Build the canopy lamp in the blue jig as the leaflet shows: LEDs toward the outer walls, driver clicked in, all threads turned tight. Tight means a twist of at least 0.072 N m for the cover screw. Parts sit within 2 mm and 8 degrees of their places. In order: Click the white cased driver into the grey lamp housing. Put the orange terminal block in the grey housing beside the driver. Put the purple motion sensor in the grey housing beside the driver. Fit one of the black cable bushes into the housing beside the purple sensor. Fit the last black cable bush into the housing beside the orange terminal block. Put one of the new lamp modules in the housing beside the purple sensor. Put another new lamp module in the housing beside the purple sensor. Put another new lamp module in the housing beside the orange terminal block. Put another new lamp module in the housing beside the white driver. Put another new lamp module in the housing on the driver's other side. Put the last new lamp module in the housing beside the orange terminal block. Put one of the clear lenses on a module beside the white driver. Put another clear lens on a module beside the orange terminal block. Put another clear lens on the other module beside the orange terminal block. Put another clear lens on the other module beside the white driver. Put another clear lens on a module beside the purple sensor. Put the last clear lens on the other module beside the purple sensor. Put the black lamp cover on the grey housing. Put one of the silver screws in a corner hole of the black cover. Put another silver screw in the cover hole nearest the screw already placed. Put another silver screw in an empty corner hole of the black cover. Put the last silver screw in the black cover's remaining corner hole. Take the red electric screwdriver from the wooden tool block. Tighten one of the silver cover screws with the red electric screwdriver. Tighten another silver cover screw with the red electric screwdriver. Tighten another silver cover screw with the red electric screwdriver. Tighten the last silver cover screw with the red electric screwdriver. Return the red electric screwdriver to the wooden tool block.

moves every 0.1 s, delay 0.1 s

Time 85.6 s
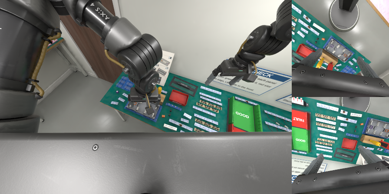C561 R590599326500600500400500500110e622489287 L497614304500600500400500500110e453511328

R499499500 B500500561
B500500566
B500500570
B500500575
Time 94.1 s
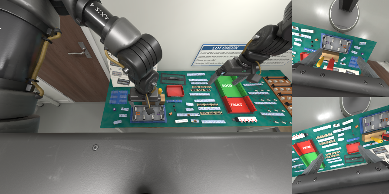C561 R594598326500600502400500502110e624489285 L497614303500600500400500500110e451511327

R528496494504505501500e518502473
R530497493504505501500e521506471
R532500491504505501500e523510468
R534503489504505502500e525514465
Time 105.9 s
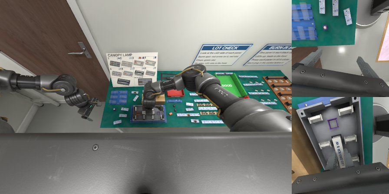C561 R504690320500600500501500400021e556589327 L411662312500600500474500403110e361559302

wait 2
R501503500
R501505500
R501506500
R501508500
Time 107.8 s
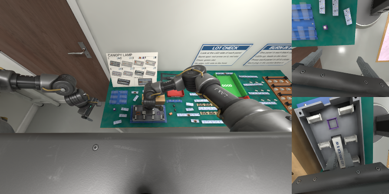C561 R504691320500600500500500400021e556589327 L411662312500600500474500403110e361559302

R500502500
hold
hold
R500498499
R500487499
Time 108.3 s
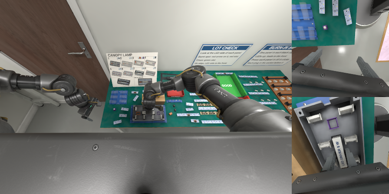C561 R504691320500600500500500400032e556590326 L411662312500600500474500403110e361559302

R502474500
R511467500500498500500
R523468499499495500500
R538480499499491499500e535480508
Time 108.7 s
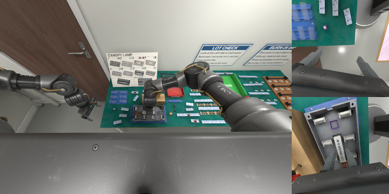C561 R506682320499600501501501400032e559585329 L411662312500600500474500403110e361559302

R551491499500489499500e545484504
R558497498500488500500e553488499
R559498498500487500500e556490495
R558497498500487500500e556490491
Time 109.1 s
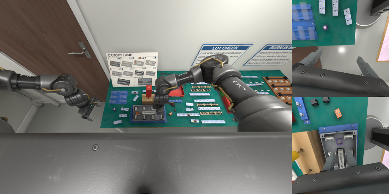C561 R524677319500600500515500401032e576578331 L411663312500600500474500403110e361559302

R555498497499488500500e553490488
R544501498499490500500e542493488
R531505499500493500500e528497490
R515505500
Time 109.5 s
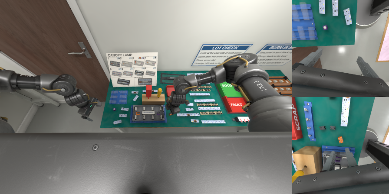C561 R546676319500600500532500405032e597574326 L411662312500600500474500403110e361559302

R505503500500499500500
hold
hold
hold
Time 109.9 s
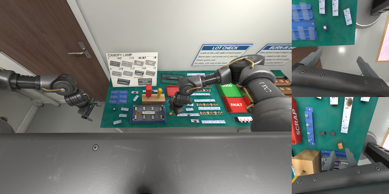C561 R550678319499600500535500406032e601574325 L411662312500600500474500403110e361559302

hold
R500517500
R500533500
R501537499
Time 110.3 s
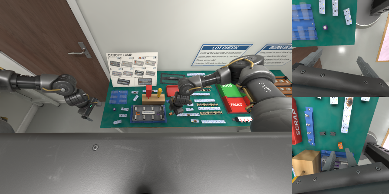C561 R549680319499600500535500406032e601576325 L411662312500600500474500403110e361559302

R501529500
R500518500
R500508500
hold
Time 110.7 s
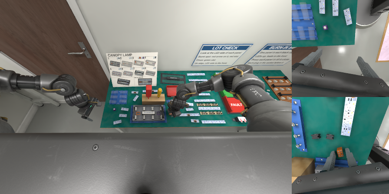C561 R550692318500600500535500406032e599585322 L411662312500600500474500403110e361559302

L500500500
R500500500500500500477
hold
hold
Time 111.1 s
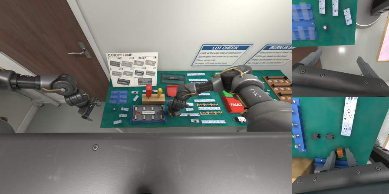C561 R550693319500600500535500406028e599585322 L411662312500600500474500403110e361559302

hold
hold
hold
R500500500500500500494
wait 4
R500492500
R500483500
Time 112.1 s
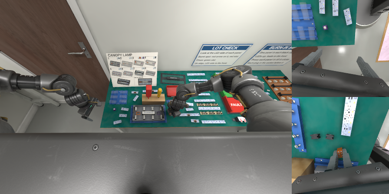C561 R550693319500600500535500406015e599585322 L411662312500600500474500403110e361559302

R497470500e500478509
R491463499
R477470500500503499500
R463483501500506499500
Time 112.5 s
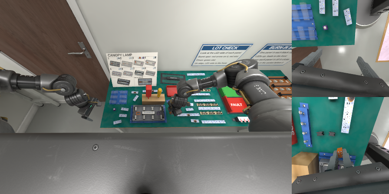C561 R548682319499600500535501406015e599577325 L411662312500600500474500403110e361559302

R453493501499508500500
R448497501499508500500
R447499500500508500500
R446499500501508500500e446505506
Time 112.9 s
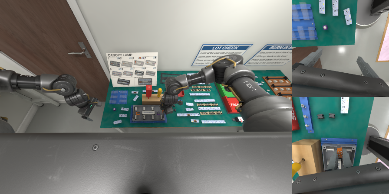C561 R531677319500600499525500403015e583578329 L411662312500600500474500403110e361559302

R446499501501508500500e447503503
R447499501500508500500e448503500
R447499500500508500500
R447499501500508500500
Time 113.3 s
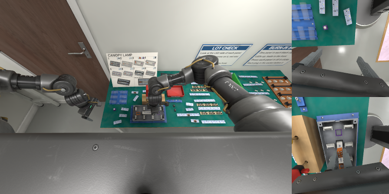C561 R509677320500600500514500401015e561580331 L411663312500600500474500403110e361559302

R448499501500508500500
R451500501501508501500
R466506500501505501500
R483512500
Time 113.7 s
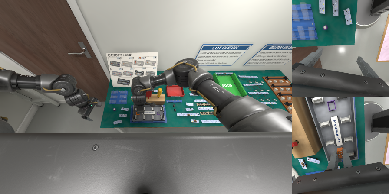C561 R488677320500600500503500400015e542582327 L411662312500600500474500403110e361559302

R496510500
R500504500500500500500
hold
hold
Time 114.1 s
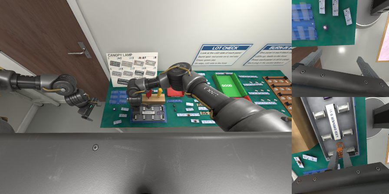C561 R483680320500600500501500400015e537584325 L411662312500600500474500403110e361559302

R500500500
hold
hold
hold
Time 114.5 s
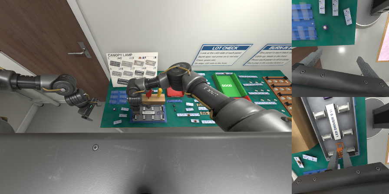C561 R483680320500600500501500400015e537584325 L411662312500600500474500403110e361559302

hold
R501500500
hold
hold
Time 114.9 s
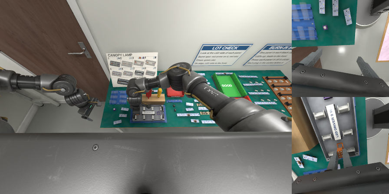C561 R483680320500600500501500400015e537584325 L411662312500600500474500403110e361559302

hold
R500514499
R500527499
R500525500
R500514501
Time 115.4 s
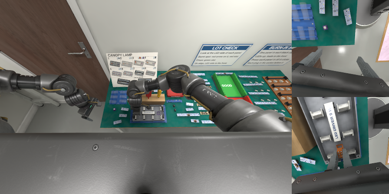C561 R483686320500600500501500400015e536588323 L411662312500600500474500403110e361559302

R500508500
R501507499
R501505500500501500500
R501502500
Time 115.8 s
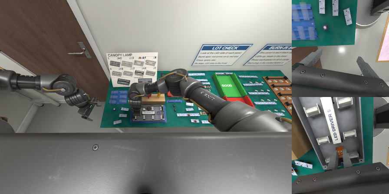C561 R483691320500600500501500400015e536591322 L411662312500600500474500403110e361559302

hold
hold
R501502500500500500511
hold
hold
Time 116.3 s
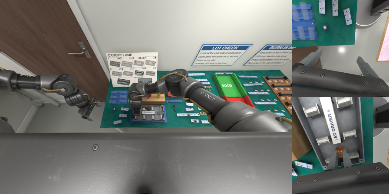C561 R483691320500600500500500400020e536591322 L411662312500600500474500403110e361559302

hold
hold
hold
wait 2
L507504505500496499460
